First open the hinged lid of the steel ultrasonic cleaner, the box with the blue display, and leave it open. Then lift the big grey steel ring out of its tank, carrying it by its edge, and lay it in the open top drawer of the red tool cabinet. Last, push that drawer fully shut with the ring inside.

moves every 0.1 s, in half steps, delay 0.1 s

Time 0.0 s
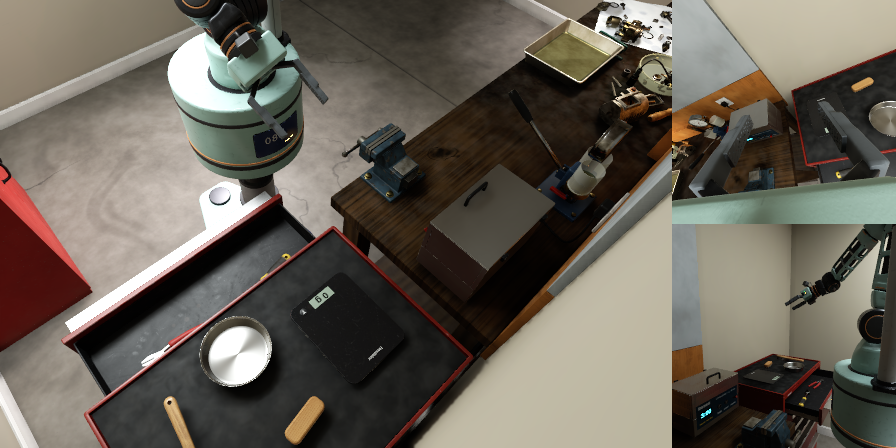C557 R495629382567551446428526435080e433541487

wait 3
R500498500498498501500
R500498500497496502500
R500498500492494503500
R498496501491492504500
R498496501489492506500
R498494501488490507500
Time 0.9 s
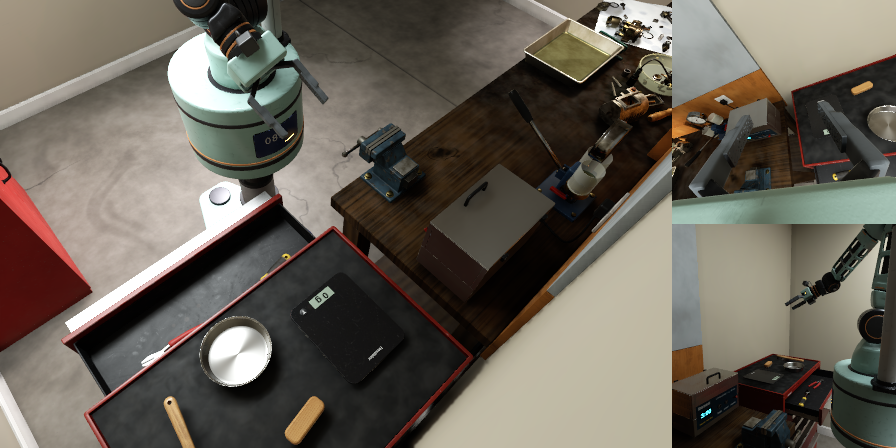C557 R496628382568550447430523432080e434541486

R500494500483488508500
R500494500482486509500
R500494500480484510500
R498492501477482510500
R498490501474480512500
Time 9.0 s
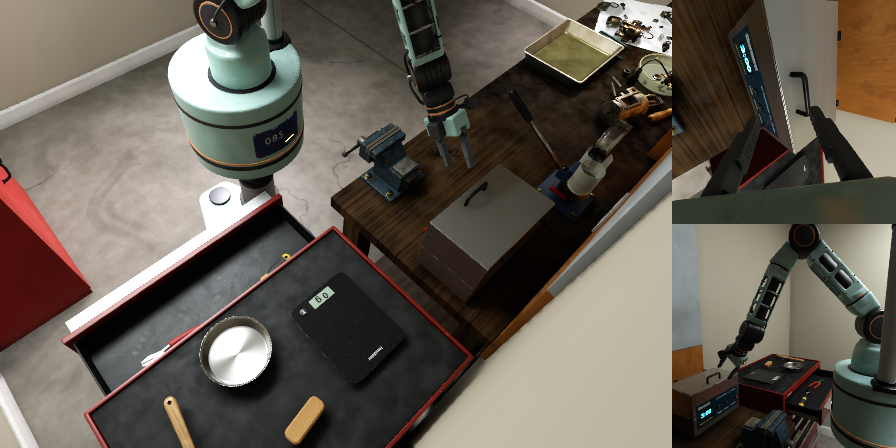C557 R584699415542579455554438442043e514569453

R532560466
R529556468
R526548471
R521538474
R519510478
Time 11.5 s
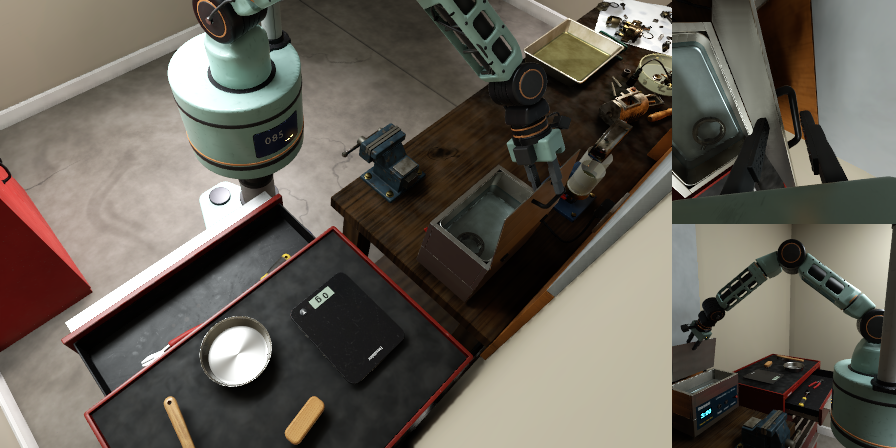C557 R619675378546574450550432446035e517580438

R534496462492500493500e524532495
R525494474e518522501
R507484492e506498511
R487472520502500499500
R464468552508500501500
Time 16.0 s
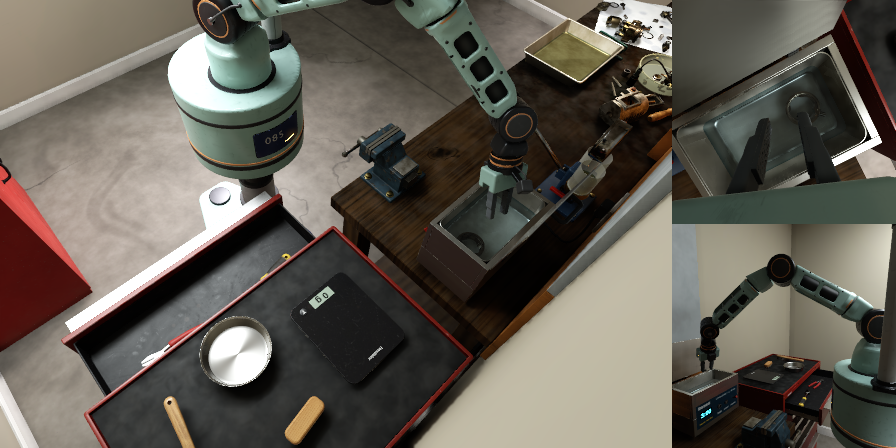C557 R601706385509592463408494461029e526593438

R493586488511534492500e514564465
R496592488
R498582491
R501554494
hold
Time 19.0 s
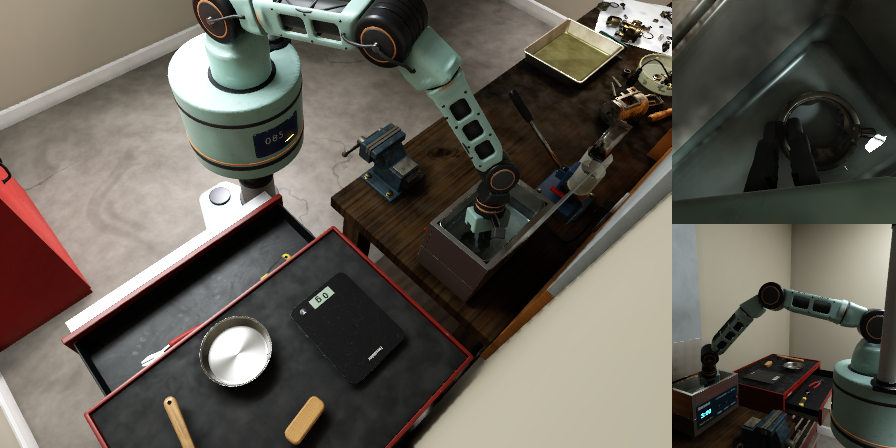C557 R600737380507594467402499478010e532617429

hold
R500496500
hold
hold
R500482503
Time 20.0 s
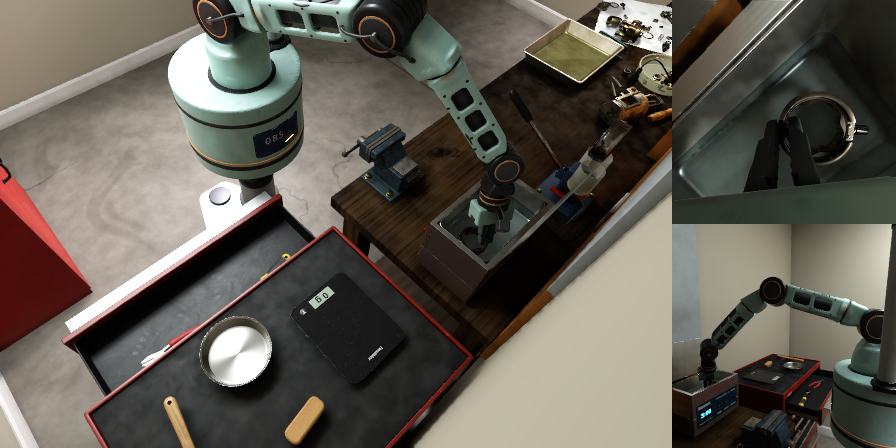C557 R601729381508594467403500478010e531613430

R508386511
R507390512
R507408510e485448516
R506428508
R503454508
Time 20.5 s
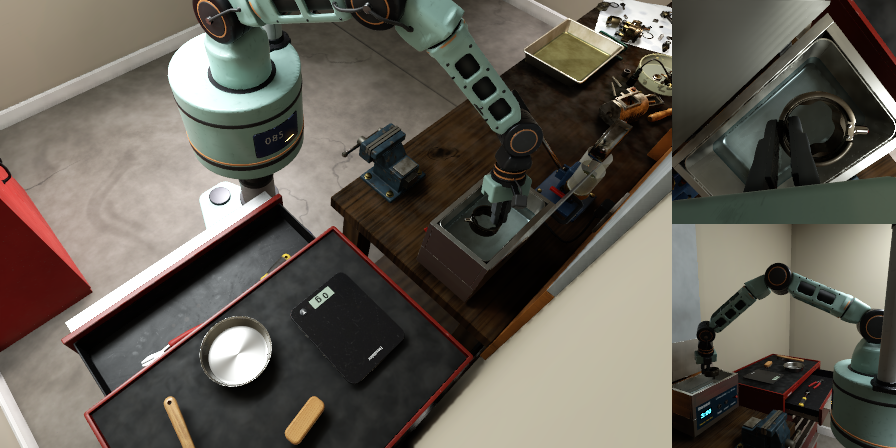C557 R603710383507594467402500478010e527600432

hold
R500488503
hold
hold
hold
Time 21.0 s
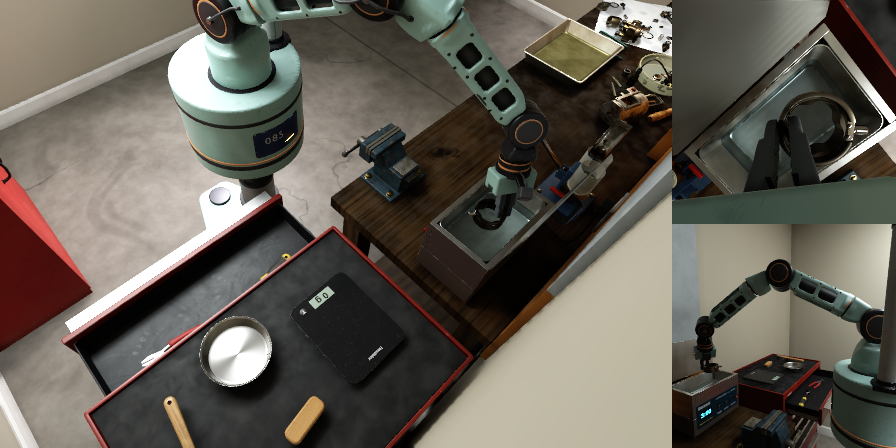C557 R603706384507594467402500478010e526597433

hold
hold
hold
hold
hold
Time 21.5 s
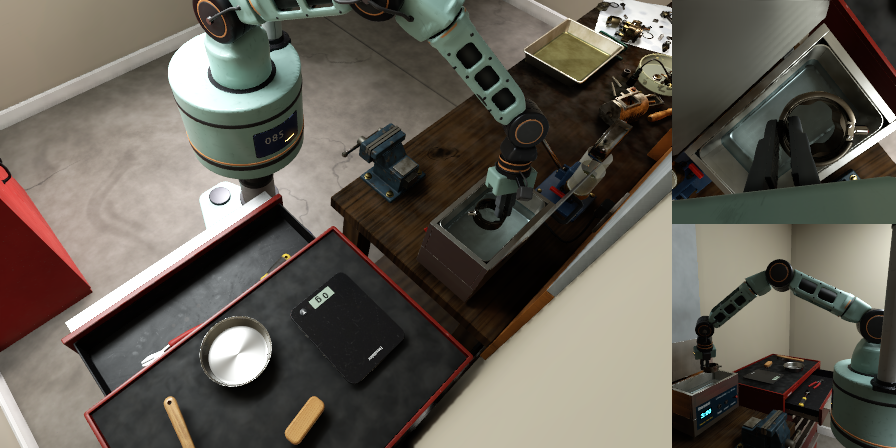C557 R603706384507594467402500478010e526597433

R479496498498500497500
R456494495497500492500
R423492490493498488500
R395488486491498482500
R374488485490496477500
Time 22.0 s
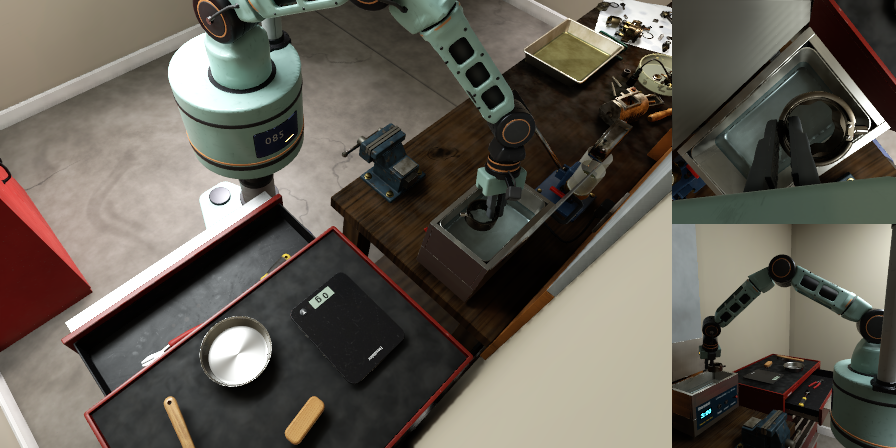C557 R597706382511593465403503477010e523592433

R361488484489496476500
R355490486489496476500
R353492488490496477500
R353494488492498479500e530470607
R352494486491500482500e539492598
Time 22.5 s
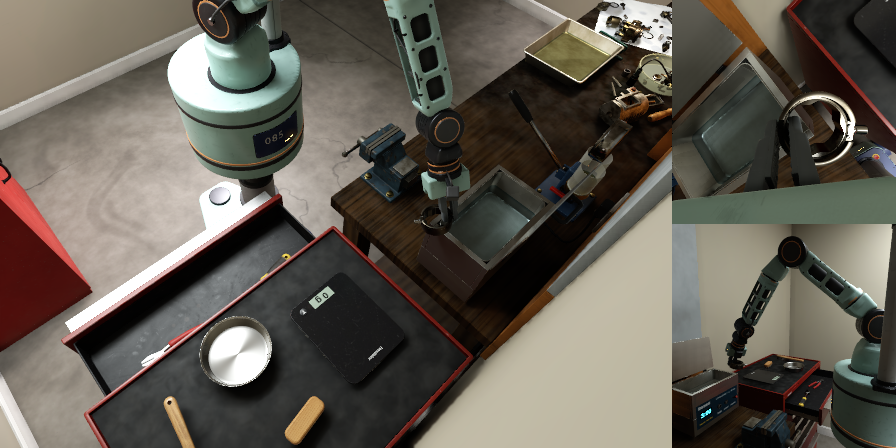C557 R571705379527587459405517474010e516577443

R350494483491502484500e538506574
R347498480489502488500e531514544
R346504478490504493500
R346512481490506497500
R346518481491508502500
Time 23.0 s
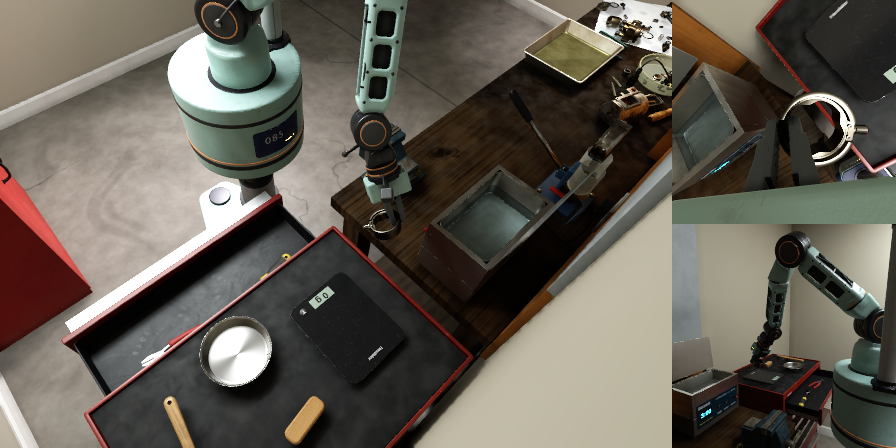C557 R543705376534582454407524473010e523577456

R344524482492510506500
R344530482492510509500
R342534483494512512500
R342536483495512514500
R342536483495512514500e511564434
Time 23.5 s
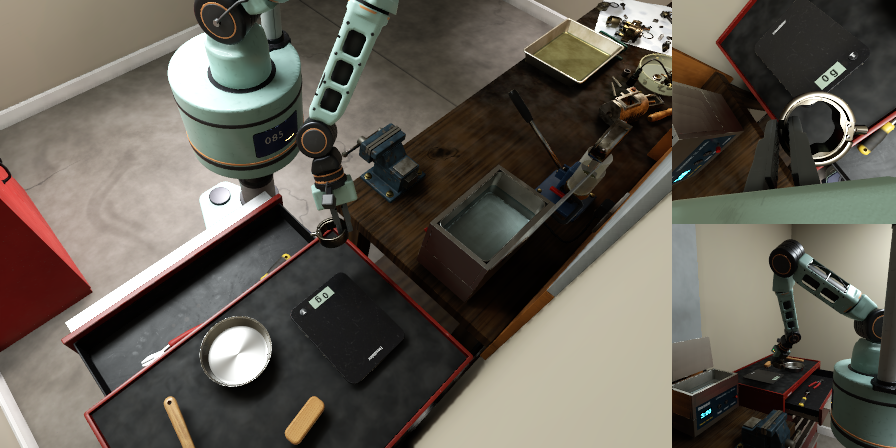C557 R514711373528581448404520478010e526583450

R344540485496512515500e509572428
R345546486498512514500e503580418
R349554488502512513500e493582408
R352562489505510514500e480586397
R356570491510510513500e470588393
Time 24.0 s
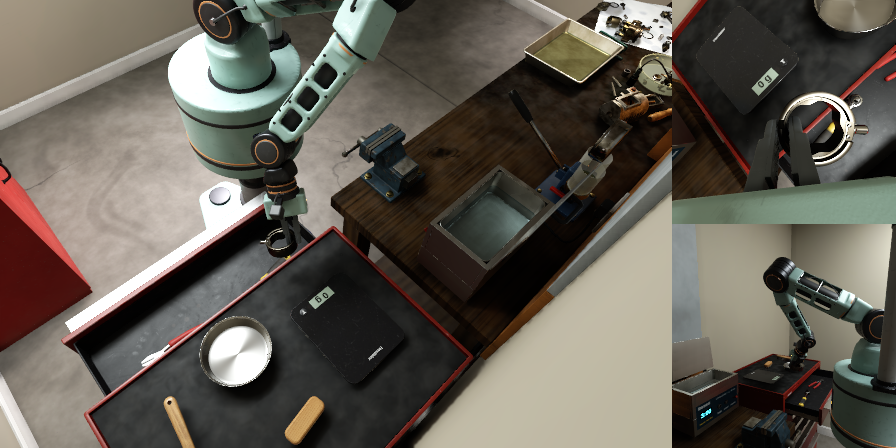C557 R486719369517582446402511485010e527596436

R361576492514508515500e461590394
R365584494518508514500e451592394
R369592496521508512500e442592396
R373596498523508510500e432592399
R376600498524508512500e428592407
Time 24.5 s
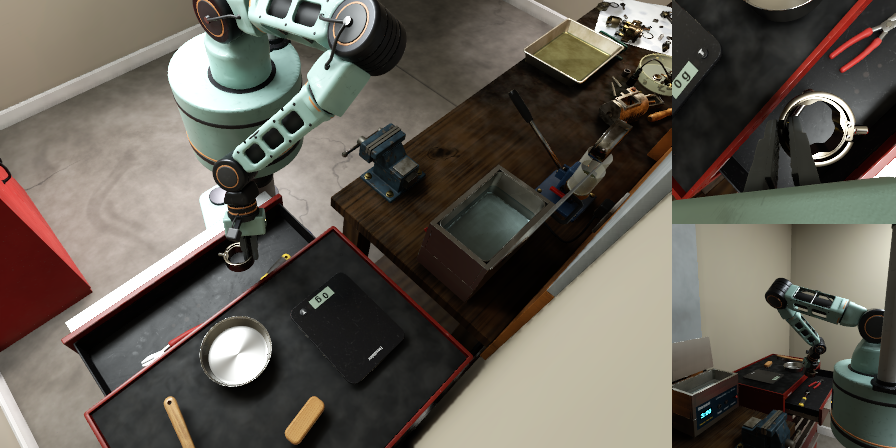C557 R460735368508588454400504491010e520613416

R390602500523506510500e429594418
R410606500519506508500e441596434
R438606501512504506500e458600454
R464604502508502504500e473596470
R482592503e485590484
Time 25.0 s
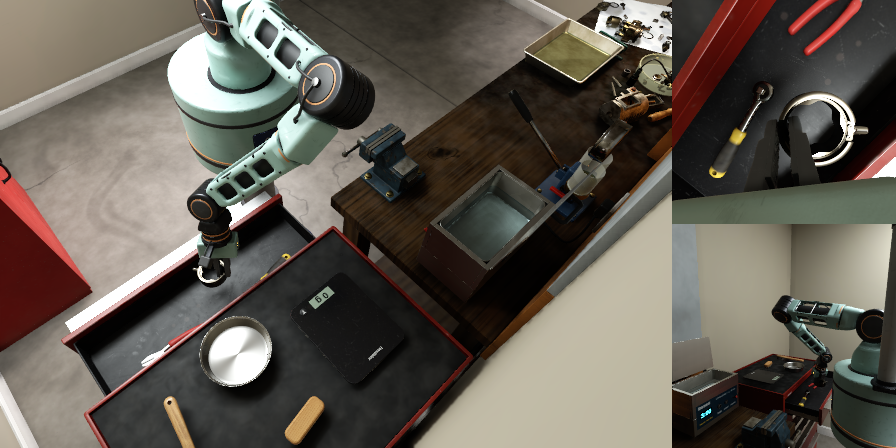C557 R442755367502594465400500495010e508631401

R494580502
R497562502
R498546501
R500536503
R500532500500500500516
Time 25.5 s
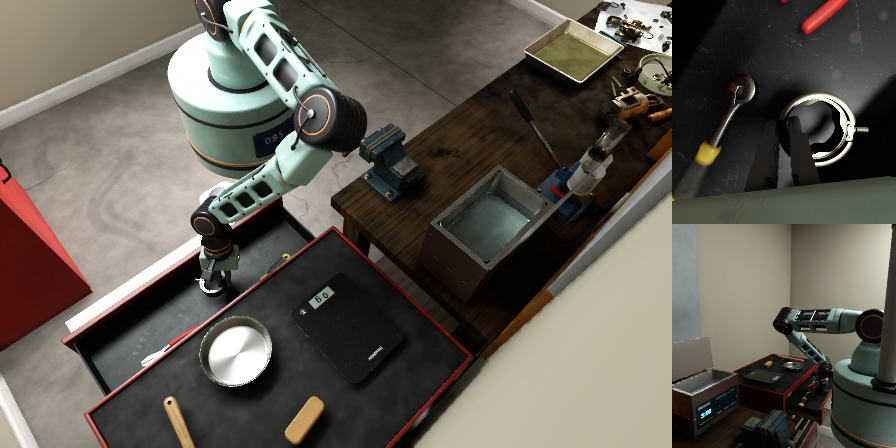C557 R441769367501594466400499495010e506645398

R500522500
hold
hold
hold
hold
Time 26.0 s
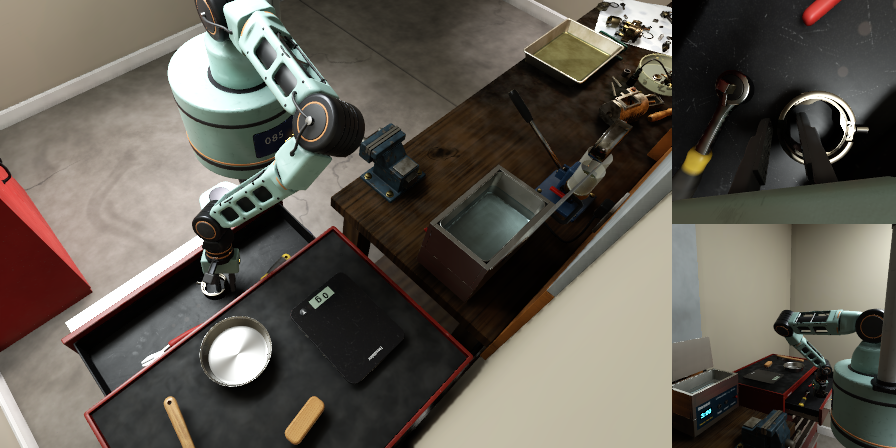C557 R441772367501594466400499495026e505648398

hold
hold
R499480506
R499456508
R496422511496500498500
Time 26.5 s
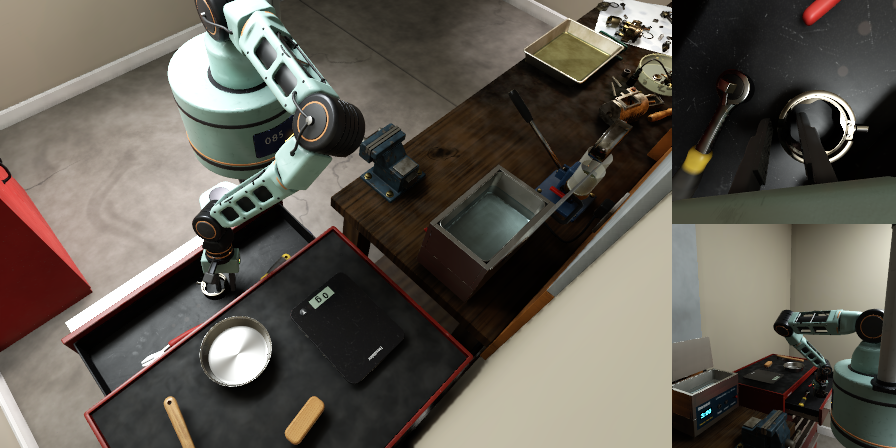C557 R441772367501594466400499495026e505648398

R491398514495500496497e509424506
R477380520491498494500e500424503
R462376529486496491492
R434400545480496487500
R410432560475496484485e410510447
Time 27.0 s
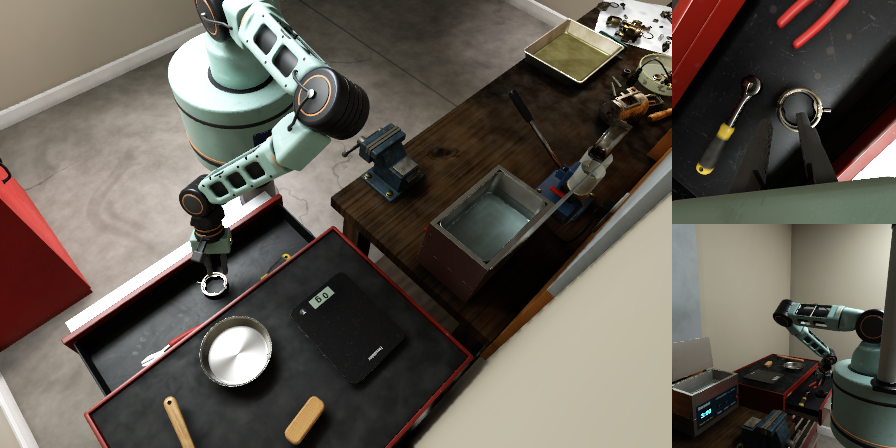C557 R437752371504592461400502494024e506636398

R391464574474494482500e378554431
R383482580471494482496
R381490584471494482500e322596433
R381498584471494482495e305598444
R393524578472494483500e283580458
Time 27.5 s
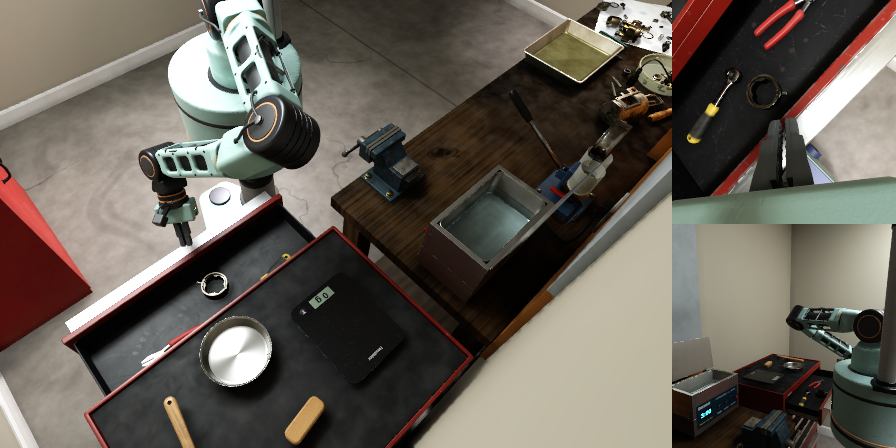C557 R417746384516583447401512489001e484643387

R412554563476494485500e274552472
R449584536e302524489
R484598505491498494500e369518498
R518578477e448508501
R537548460
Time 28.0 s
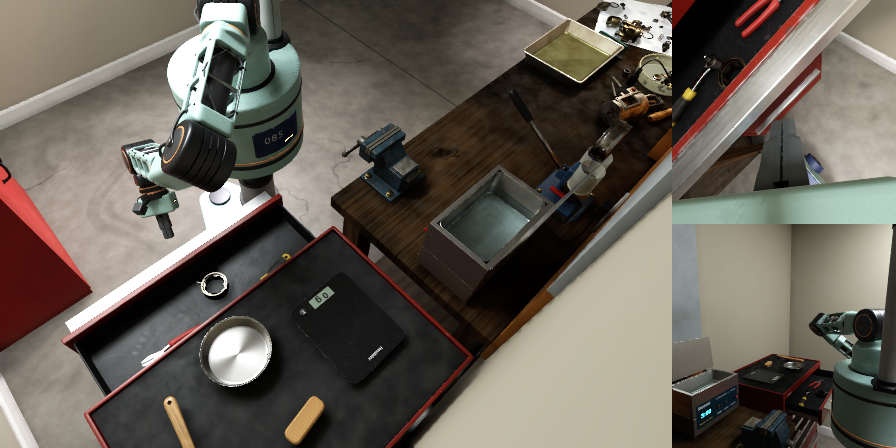C557 R404758393524575438403518485000e447653382

R544522455
R546506451
R551502444e553468498
R566500431e567464500
R576500418e576456501
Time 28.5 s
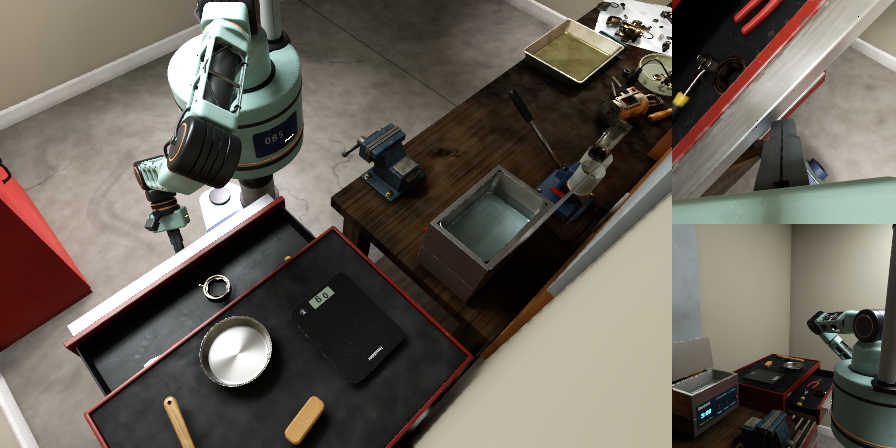C557 R412762384523575438403518485000e450651381

R584498409e576456505
R586498408e578454507
R588498407
R589498408
R586498411
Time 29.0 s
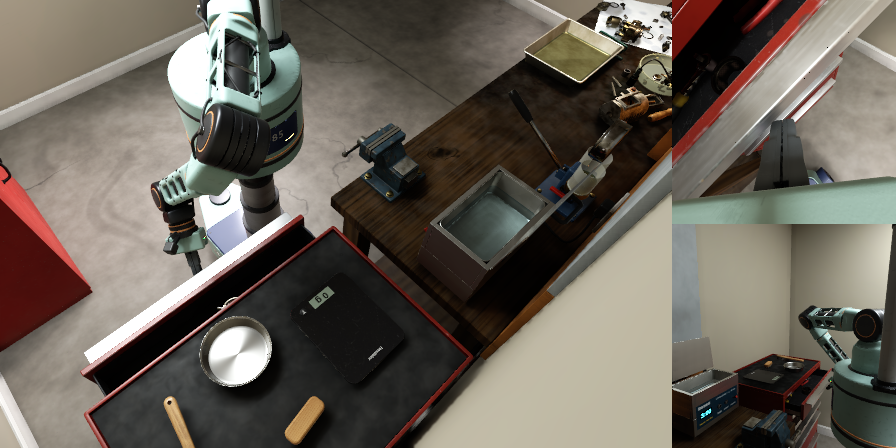C557 R427762368523575438403518485000e463643382

R577496420e560468513
R569496428e548472511
R555496444e540480510
R544496455
R535498466
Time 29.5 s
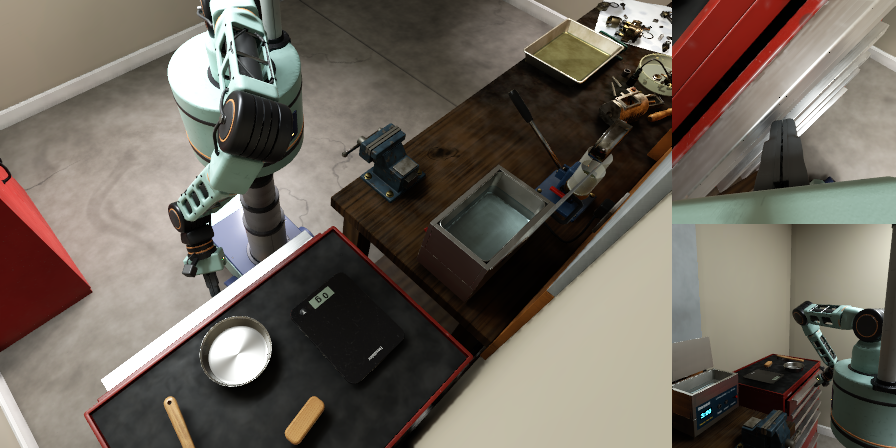C557 R440762355523575438403518485000e473637384

R527498472
hold
R508500491
hold
hold
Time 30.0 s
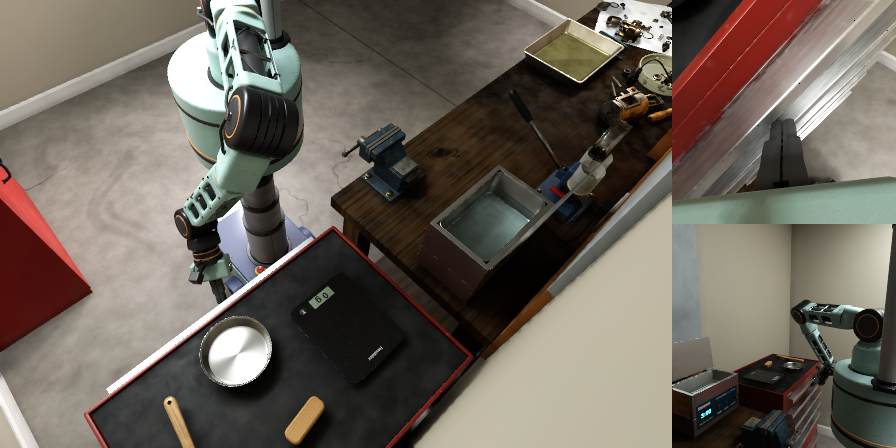C557 R443762351523575438403518485000e476635385

R492494509499500498510
R478486524499500498536
R455466546
R436446565500500500540e471472494
R433424570500500500540
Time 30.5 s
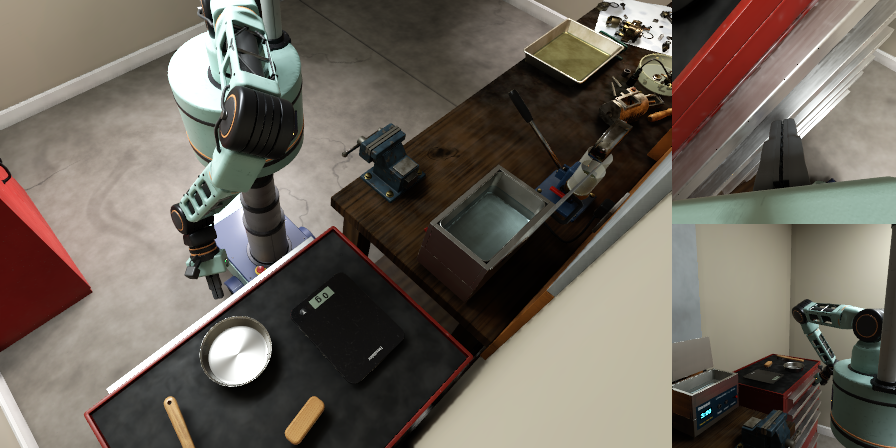C557 R440759355524574438403518485007e474634384

R439412568500500500540
R449416556500500500539
R461430542
R475456526
hold
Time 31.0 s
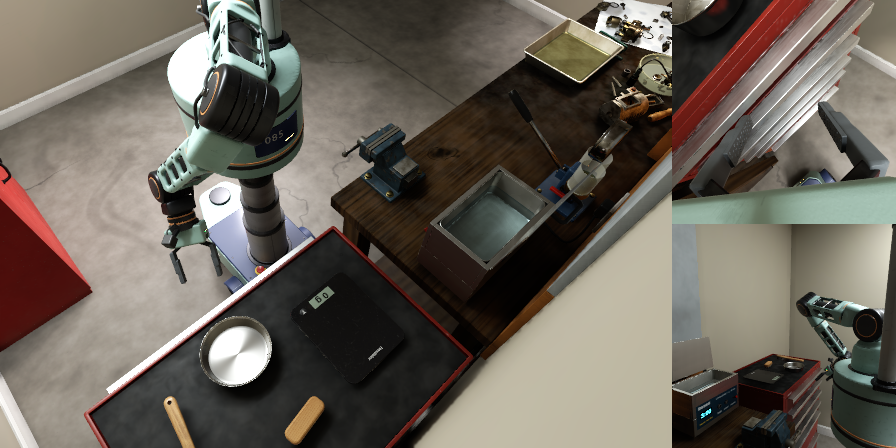C557 R430745366523575438403518485080e468625384

hold
hold
hold
hold
hold
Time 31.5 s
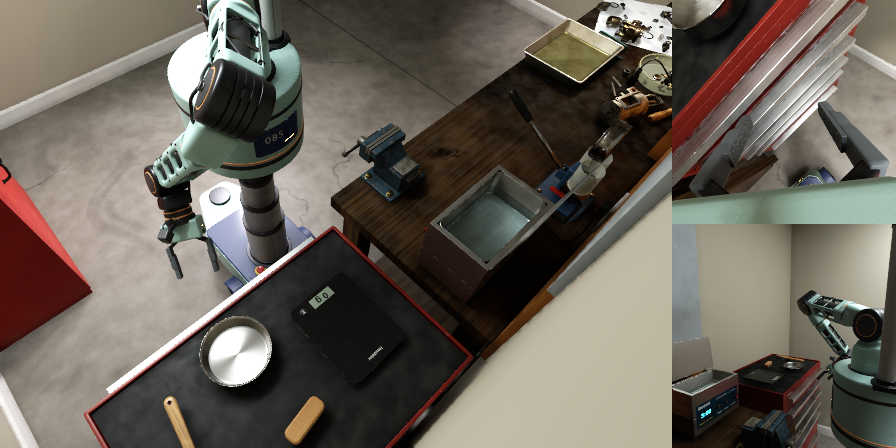C557 R429743367524574438403518485080e467623384

hold
hold
hold
hold
hold
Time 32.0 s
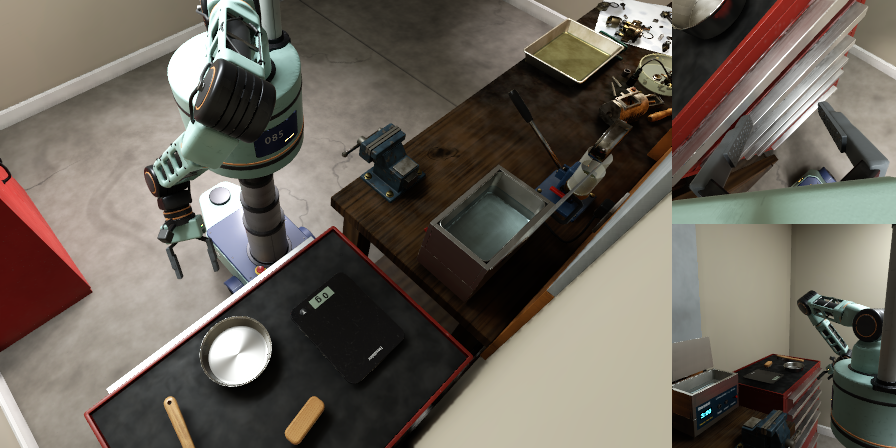C557 R429743367524574438403518485080e467623384

hold
hold
hold
hold
hold
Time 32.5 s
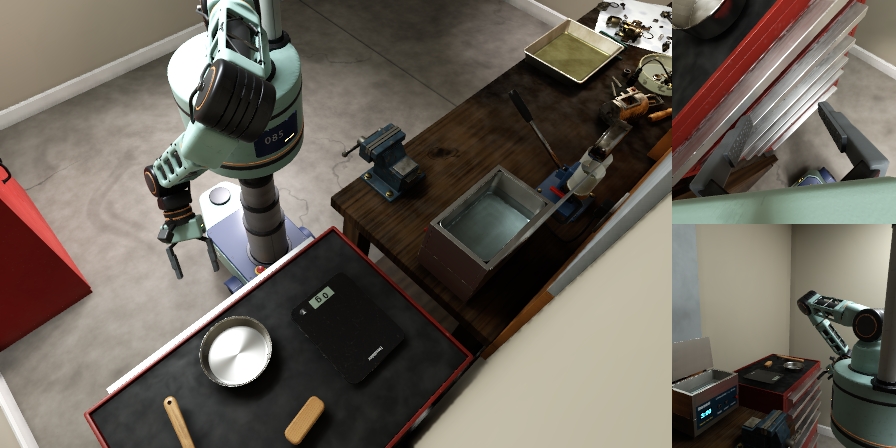C557 R429743367524574438403518485080e467623384

done
